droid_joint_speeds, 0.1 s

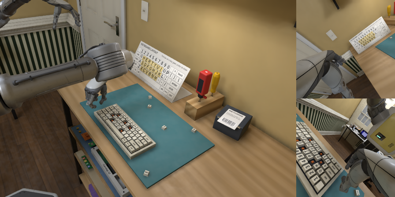R joints 95 32 -106 74 -48 96 32, 523 -69 48, -5 -2 -100, -95 -31 5, 12, tips 16 31 122, 18 71 124, 6 46 80, -11 44 71. L joints 55 74 -19 130 75 -100 59, 567 323 293, 0 0 -100, -100 0 0, 104, tips 9 10 133, 25 -112 135, 7 -113 135, -11 -113 131. Torso joints 713. Base. Camera 195 -836 675, 51 63 -58, 80 -60 5

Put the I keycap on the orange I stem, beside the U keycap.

[0.14, -0.67, 0.06, -0.32, -0.24, 0.27, -0.53, 0.88, 0.000, 0.000, 0.000, 0.000, 0.000, 0.000, 0.000, 0.000, 0.000, 0.000, 0.000, 0.000, 0.01, -0.01, -0.01, 0.00, 0.00, -0.01, 0.01, 0.00, 0.000, 0.000, 0.000, 0.000, 0.000, 0.000, 0.000, 0.000, 0.000, 0.000, 0.000, 0.000, 0.001, 0.000, 0.000, 0.00]
